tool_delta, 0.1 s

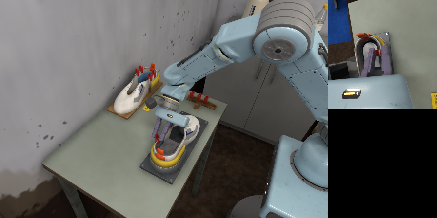R 3 532 470, -34 71 -62, -88 0 48, 16. Camera 638, 3 67 74, 100 -5 0

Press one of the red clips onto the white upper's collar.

R500500500500500500484
